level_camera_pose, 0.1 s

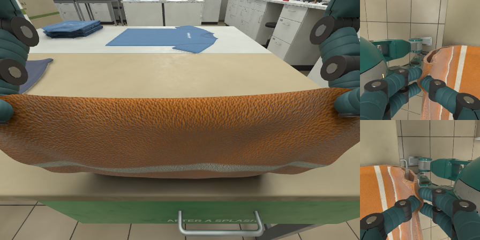R 123 49 82, 0 96 -30, 1 -30 -96, 0, tips 0 -8 145, 12 6 147, -12 6 147. L -127 49 75, 0 96 -30, -1 30 96, 0, tips 0 9 146, 12 -5 147, -12 -5 148. Base. Head 0 43. Camera 438, 0 68 73, 100 0 0
R531512271500596470501470404000t500500500i500500500m500500500 L468512269500596470499530596000t500500500i500500500m500500500 B500500500 E500500

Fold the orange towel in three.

R531514273500596472501472404000t500524485i500480489m500481490 L468514272500596472499528596000t500475485i500519490m500522488
